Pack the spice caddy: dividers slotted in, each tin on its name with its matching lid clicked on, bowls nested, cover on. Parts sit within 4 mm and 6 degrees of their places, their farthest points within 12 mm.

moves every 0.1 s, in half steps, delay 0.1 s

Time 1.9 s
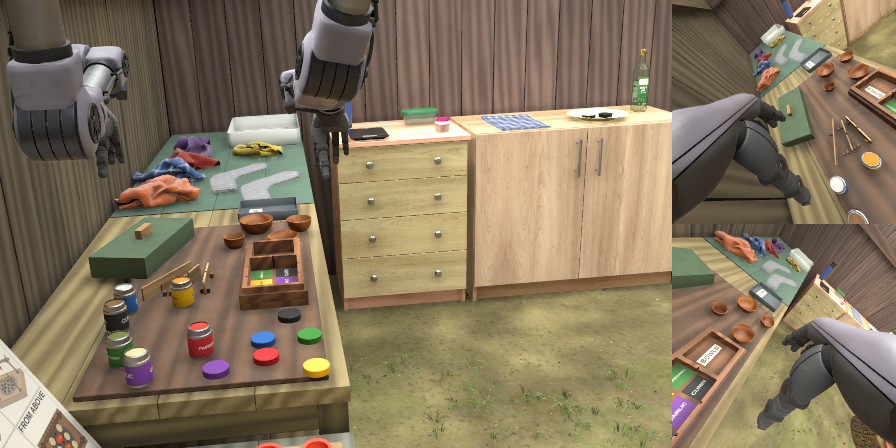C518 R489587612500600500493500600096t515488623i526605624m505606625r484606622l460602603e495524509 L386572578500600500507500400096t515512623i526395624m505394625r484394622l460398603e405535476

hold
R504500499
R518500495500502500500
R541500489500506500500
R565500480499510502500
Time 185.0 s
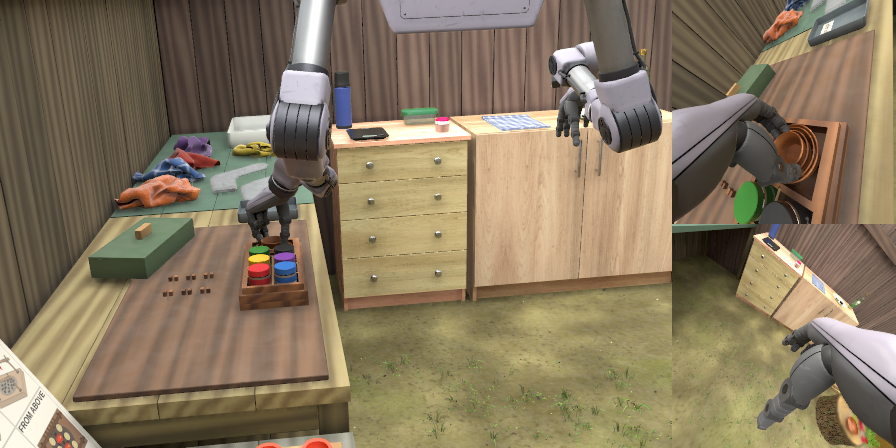C518 R640589666500600500505500600096t515488623i526605624m505606625r484606622l460602603e632562564 L458630624500600499575499434050t515486624i523421625m505421625r488457556l472460551e481552532

Lt500500499
Lt500502500i500497500m500497500
Lt500507500i501493500m500493500r500501503l500501502
Lt500509500i501491500m500489500r500503506l500501504
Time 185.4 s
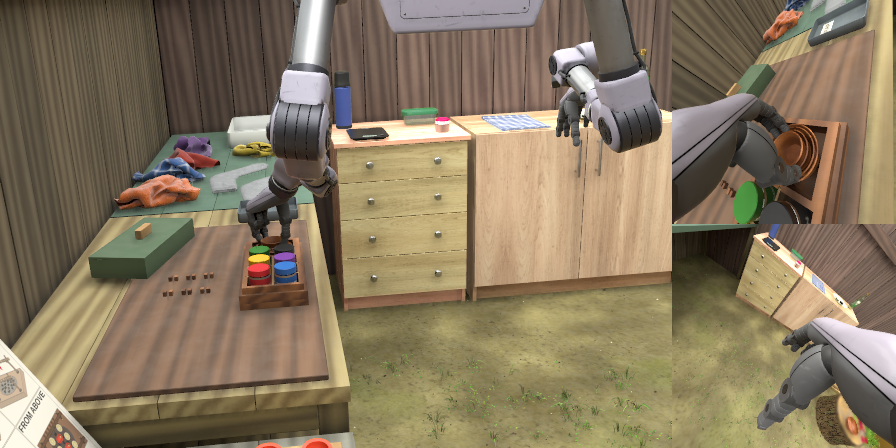C518 R640589666500600500505500600096t515488623i526605624m505606625r484606622l460602603e632562564 L458630624500600499575499434053t515487624i524419625m505419625r488457556l472460551e481552532

Lt500505500i500495500m500492500r500503506l500501505
Li500499500m500498500r500502506l500501505
Lt500499500i500502500m500503500r500500505l500501504
Lm500504500l500501503
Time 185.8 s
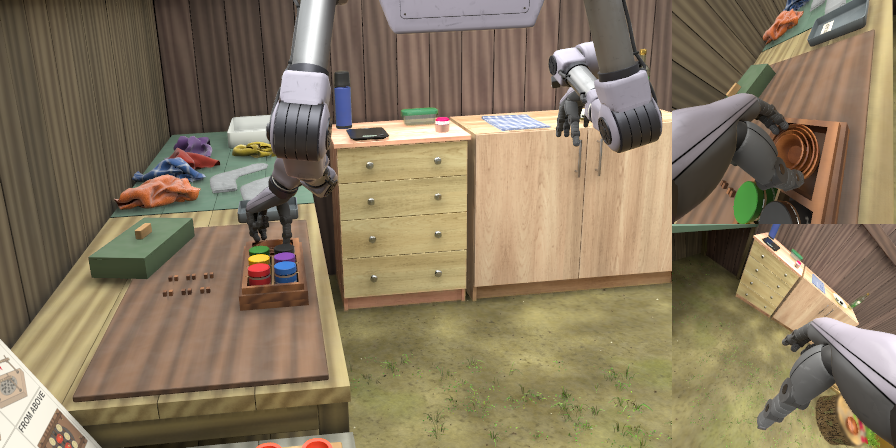C518 R640589666500600500505500600096t515488623i526605624m505606625r484606622l460602603e632562564 L458630624500600499575499434066t515493624i524413626m505411626r489460564l473462557e482552532

Lr500500502l500501502
hold
Ll500500501
hold
L500498500
L500484500
L496470501500498500500t500498500i500501500m500502500
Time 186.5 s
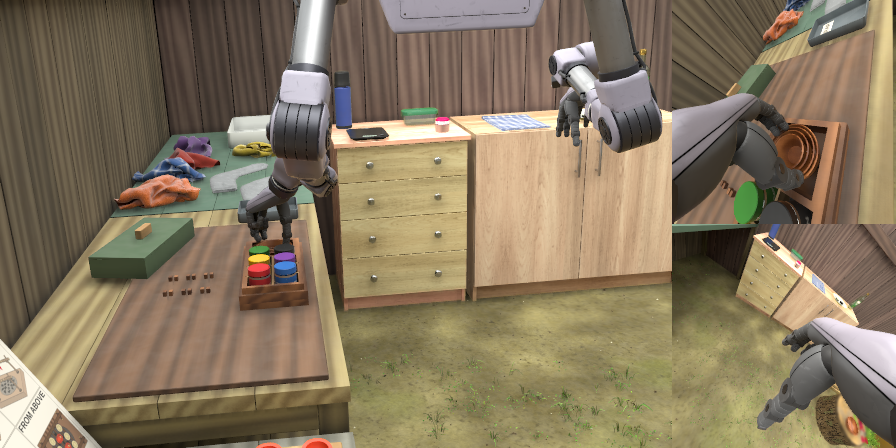C518 R640589666500600500505500600096t515488623i526605624m505606625r484606622l460602603e632562564 L458629624500600499575499434064t515493624i524414626m505414626r489460566l473462560e481552532

L472460508500494500500t500494500i500505500m500505500
L446458519500490500500t500491500i499508500m500508500
L420470528500486500500t500489500i499510500m500510500
L407486532500484500500t500490500i499510500m500511500
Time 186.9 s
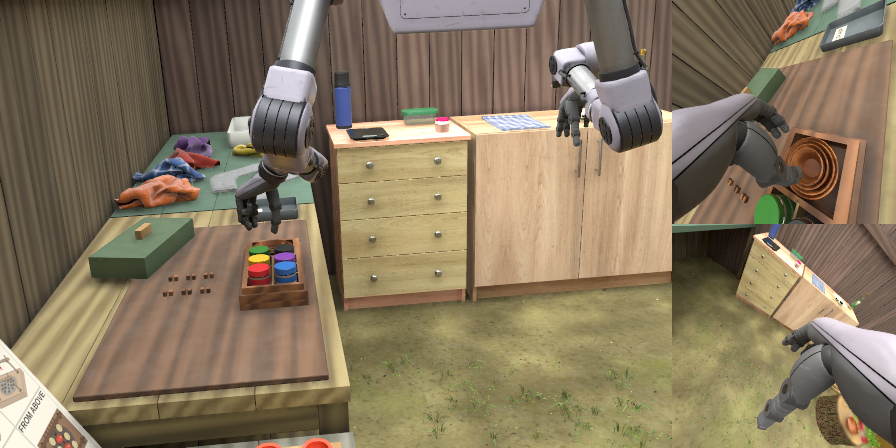C518 R640589666500600500505500600096t515488623i526605624m505606625r484606622l460602603e632562564 L450621627501600500579499438051t515486624i523420626m505420626r489460566l473462560e474550532

L402496533500482500500t501491499i500505499m500505499r500500499l500500499
L402496535500482500500t500502500i500501500m500501500r500500501l500501500
L402494535499482502500t500501500i500502500m500501500r500500501l500501500
L402494535499482502500t500498500i500501500m500502500r500500501l500500501
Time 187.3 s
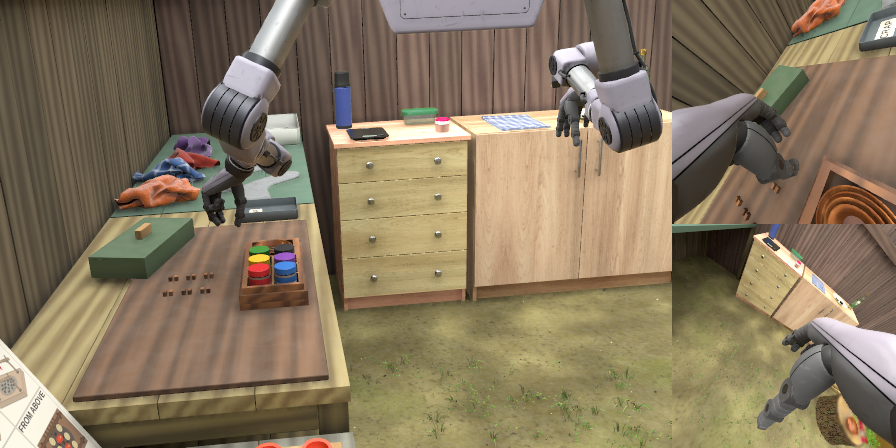C518 R640589666500600500505500600096t515488623i526605624m505606625r484606622l460602603e632562564 L427620635501600500587499450038t515480624i523427625m505427625r489460567l473463559e450545545

L402496533499482502500t501481496i499509498m500509497r500500497l500499498
L404496534499482502500t500500501i500501500m500501500r500500499l500499500
L402496533499482502500t500500501i500500501m500501500
L404494534502482501500t499508502i500497501m500496502
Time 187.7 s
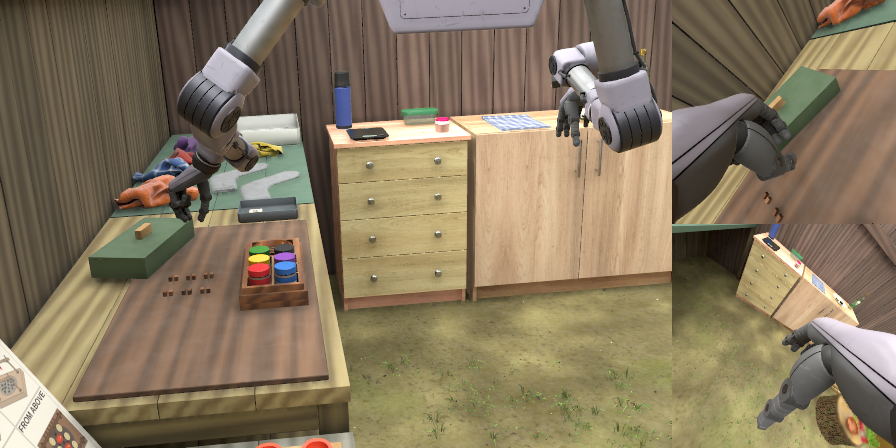C518 R640589666500600500505500600096t515488623i526605624m505606625r484606622l460602603e632562564 L405619643501600499593499463028t515474624i522431625m505431625r489460565l473462559e440542557

L404494534502482501500r500500501
L402496533499482502500i500499500
L407496532499482502500t500501500
L415498531499484502500
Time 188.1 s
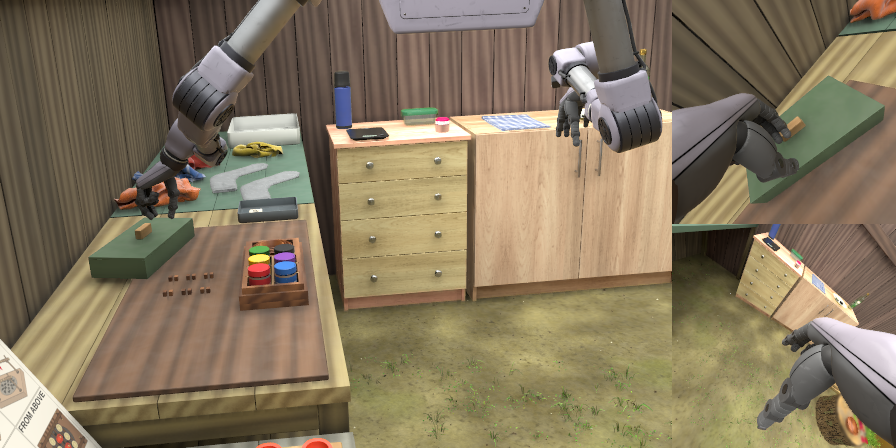C518 R640589666500600500505500600096t515488623i526605624m505606625r484606622l460602603e632562564 L385618651501600500597499476033t515477625i523429625m505429626r489460566l473462559e437542572

L439506521499490502500
L469516512499494502500
L489516503
hold
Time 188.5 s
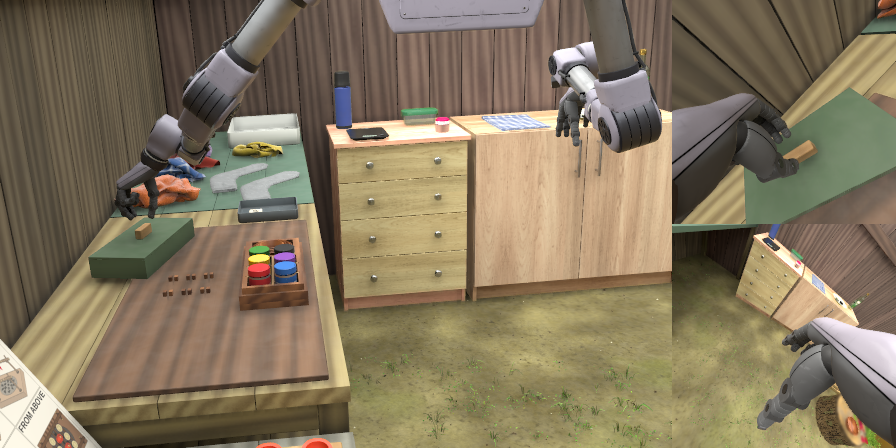C518 R640589666500600500505500600096t515488623i526605624m505606625r484606622l460602603e632562564 L376620654501600500598499481033t515477625i523429625m505429626r489460566l473462559e439543582

hold
hold
hold
L500512500
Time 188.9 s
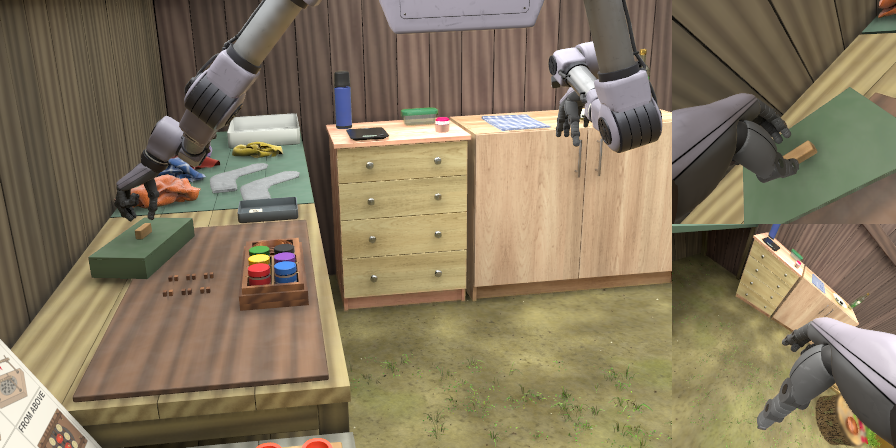C518 R640589666500600500505500600096t515488623i526605624m505606625r484606622l460602603e632562564 L376620654500600500598500481033t515477625i523429625m505429626r489460566l473462559e439544582

L500524500502502501500
L502530501
L500532500
L499528502
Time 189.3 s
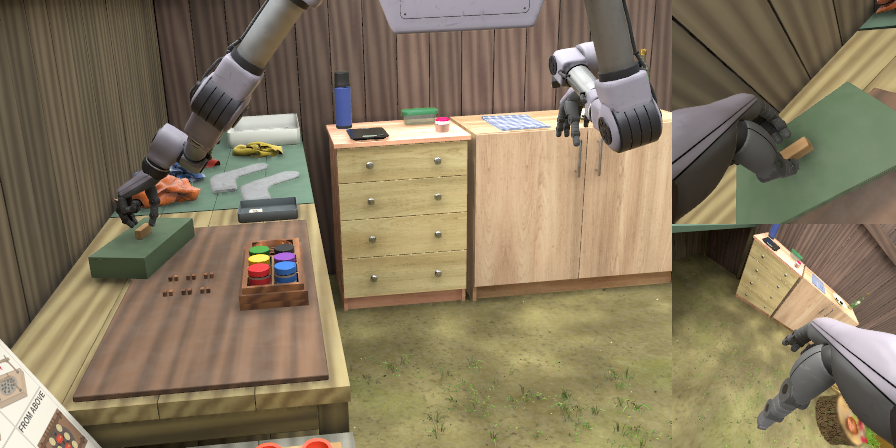C518 R640589666500600500505500600096t515488623i526605624m505606625r484606622l460602603e632562564 L376626654500600500598500480033t515477625i523429625m505429626r489460566l473462559e443546586

L502524501t500497500i500502500m500503500
L500514500t500494500i499505500m500506500
L500508500i499505500
Lt500495500i499506500m500506500
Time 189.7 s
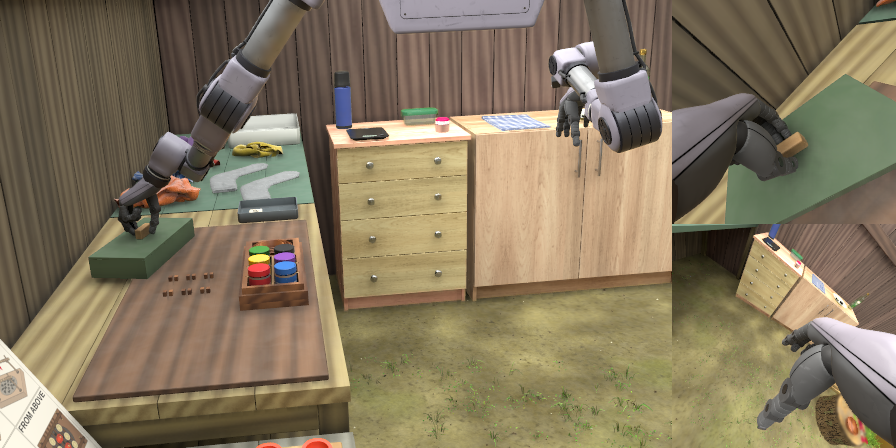C518 R640589666500600500505500600096t515488623i526605624m505606625r484606622l460602603e632562564 L376629654500600500598500480024t515472625i522433626m505434626r489460566l473462559e445547589

Lt500495500i499506500m500506500
Li499506500m500506500
Lt500495500i499506500m500506500
Lt500498499i500502499m500502499
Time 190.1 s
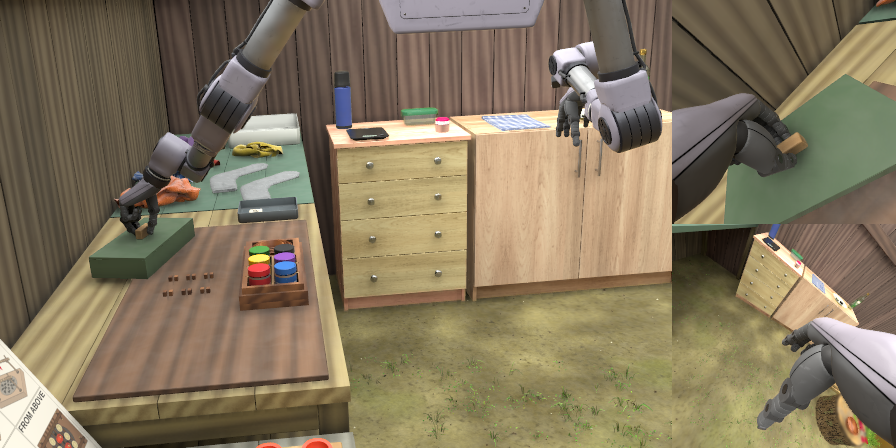C518 R640589666500600500505500600096t515488623i526605624m505606625r484606622l460602603e632562564 L376629654500600500598500480016t515469625i522439626m505439626r489460566l473462559e445547589

Lt502482494i499508497m500508496r500500498l500500499
Lt504467485i499515494m500515492r500500497l500500497
Lt506458478i498521491m500520489
L500496500r500500497
L499482502i498522490m500521488r500500497l500500498
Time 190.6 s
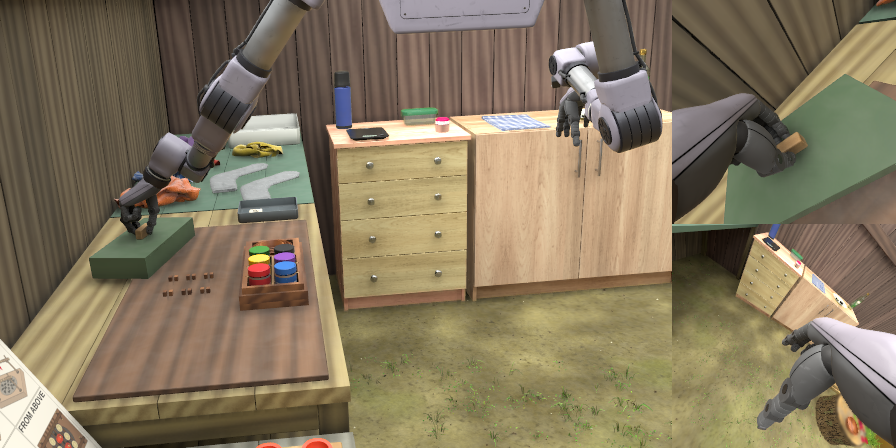C518 R640589666500600500505500600096t515488623i526605624m505606625r484606622l460602603e632562564 L376630654500600500598500480011t515466624i522440625m505440626r489460563l473462557e445547588

L498462501l500500498
L499430498r500500497l500500498
L509406492500498500500l500499498
L534408479500496500500
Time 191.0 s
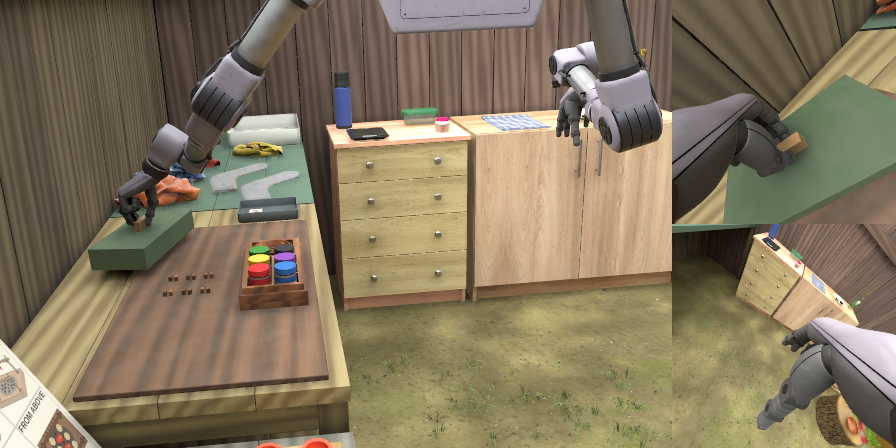C518 R640589666500600500505500600096t515488623i526605624m505606625r484606622l460602603e632562564 L376622654500600501598500481011t515466624i522440625m505440626r489460560l473462555e440544582

L563432465500496500500r500499498l500499498
L585464453499494498500
L593486447499492498500
L598494444499492498500r500499498l500499498
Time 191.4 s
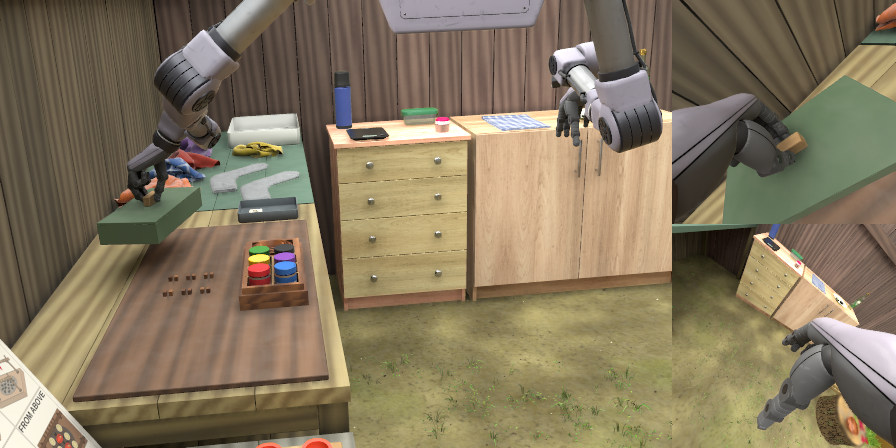C518 R640589666500600500505500600096t515488623i526605624m505606625r484606622l460602603e632562564 L390607645499600501599501485011t515466624i522440625m505440626r488459558l472461552e429531562

L597498444499492498500
L597498444499492498500
L598498444501492498500
L597498442500490500500
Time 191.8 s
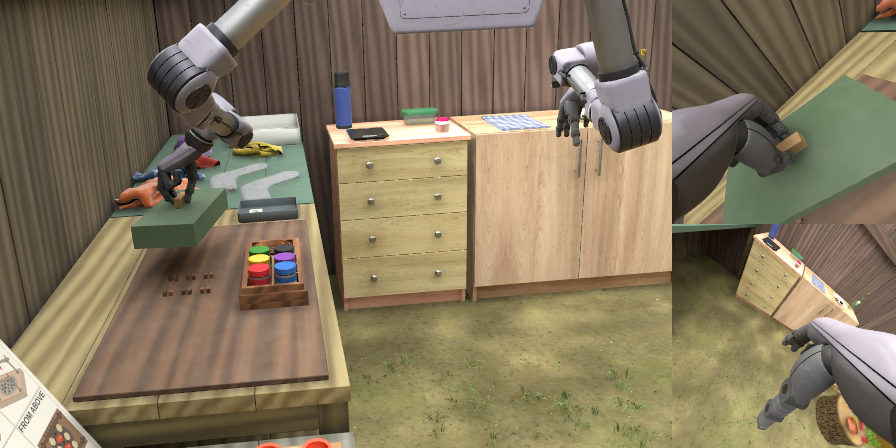C518 R640589666500600500505500600096t515488623i526605624m505606625r484606622l460602603e632562564 L411606633500600500600500490011t515466624i522440625m505440626r488458556l472460551e434532550

L597498444498490499500
L596498446499492498500
L596496446501492498500
L597496444500492500500
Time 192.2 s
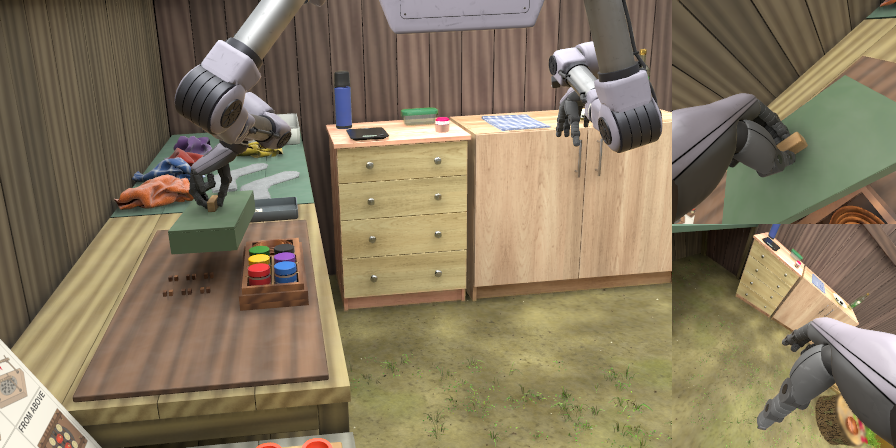C518 R640589666500600500505500600096t515488623i526605624m505606625r484606622l460602603e632562564 L431605621500600500600500497011t515466624i522440625m505440626r488458556l472460551e452542537

L598498444498492499500
L597498444498492499500
L589500448500492500500
L564508463
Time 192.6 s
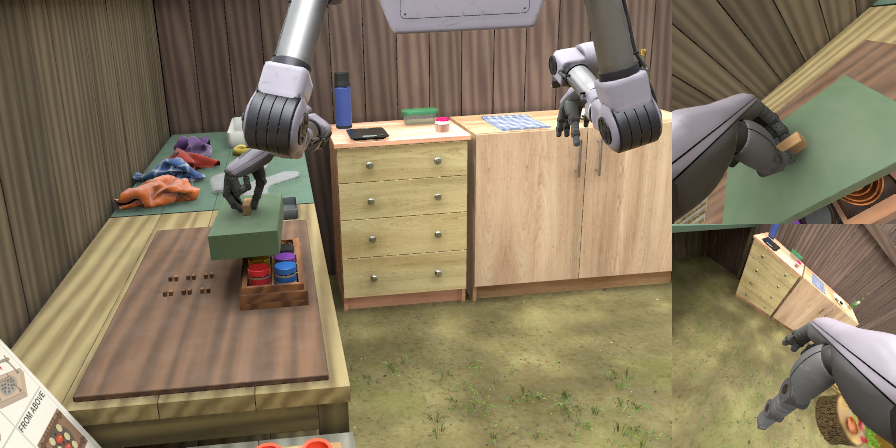C518 R640589666500600500505500600096t515488623i526605624m505606625r484606622l460602603e632562564 L451605608499600500600501503011t515466624i522440625m505440626r488458556l472460551e484549526

L535516481501498498500
L512510493
L503504497
L500500500
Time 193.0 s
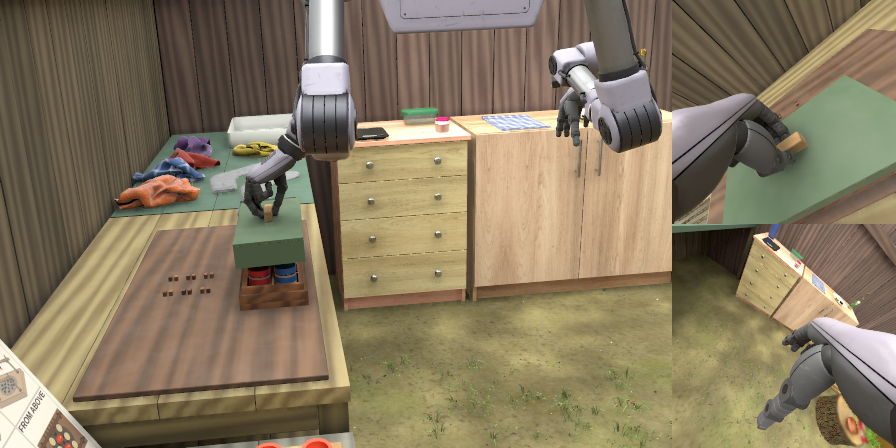C518 R640589666500600500505500600096t515488623i526605624m505606625r484606622l460602603e632562564 L458607604500600500600500505011t515466624i522440625m505440626r488458556l472460551e493548524

hold
hold
hold
L500508500499498504500
L501520498500496506500
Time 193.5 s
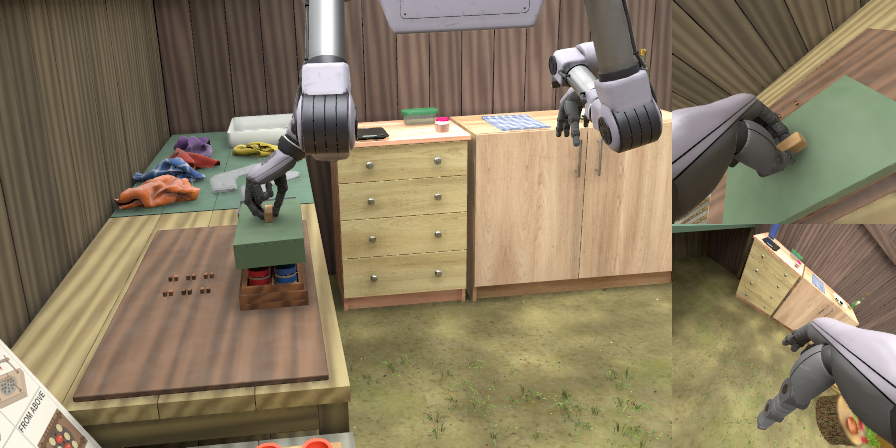C518 R640589666500600500505500600096t515488623i526605624m505606625r484606622l460602603e632562564 L458607604500600500600500505011t515466624i522440625m505440626r488458556l472460551e493548525

L501532498
L501536498499500502500
L498532499499500502500
L500526500
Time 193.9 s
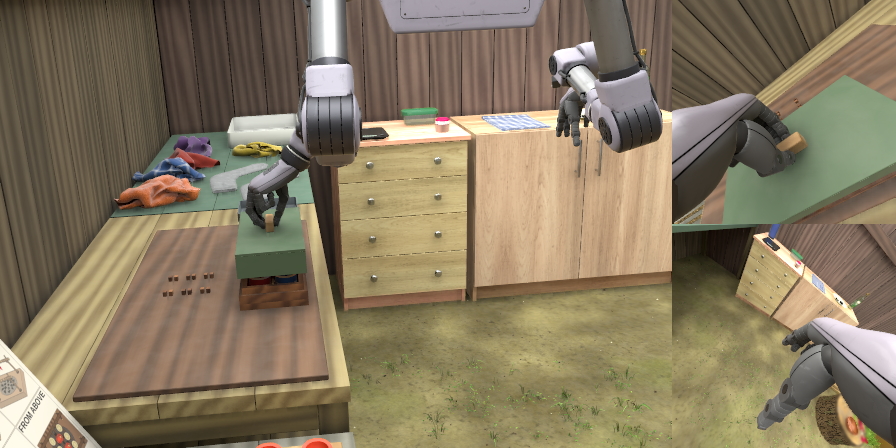C518 R640589666500600500505500600096t515488623i526605624m505606625r484606622l460602603e632562564 L458614604497600500600503506011t515466624i522440625m505440626r488458556l472460551e495550526

L500514500
L500504500
hold
hold
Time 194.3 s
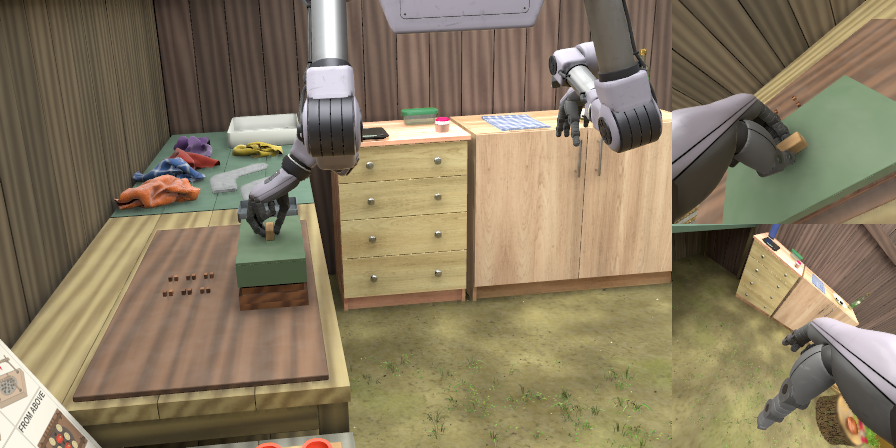C518 R640589666500600500505500600096t515488623i526605624m505606625r484606622l460602603e632562564 L458617604497600500600503506011t515466624i522440625m505440626r488458556l472460551e495550526

L500500500
L500504500502500501500
L500506500
L500508500
L500508500
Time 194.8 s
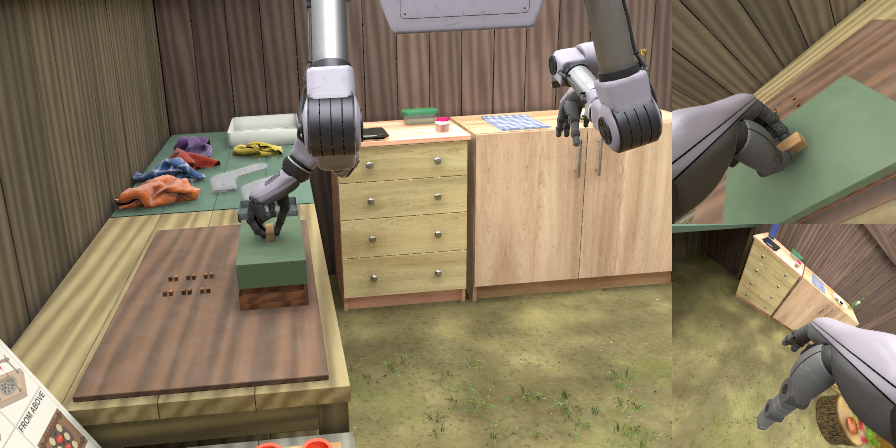C518 R640589666500600500505500600096t515488623i526605624m505606625r484606622l460602603e632562564 L458618604496600501600503506011t515466624i522440625m505440626r488458556l472460551e495550526

L499510502
L500510500
L498508499
L498508499
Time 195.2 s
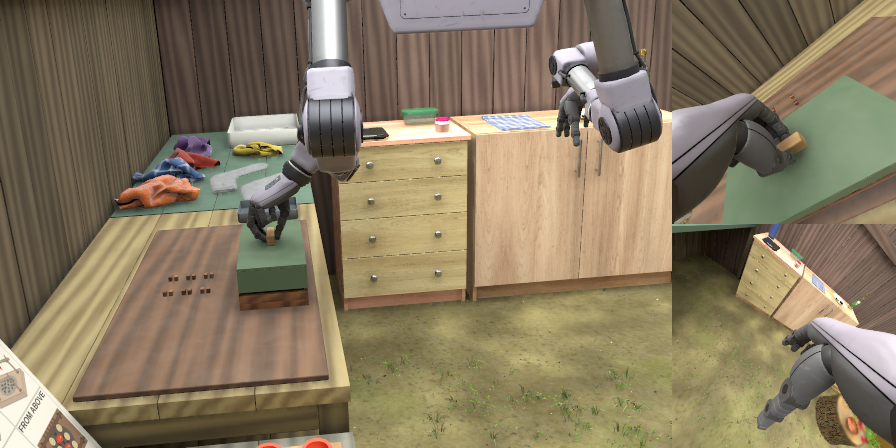C518 R640589666500600500505500600096t515488623i526605624m505606625r484606622l460602603e632562564 L458620604496600501600504506011t515466624i522440625m505440626r488458556l472460551e495550527

L500508500
L502506501
hold
hold
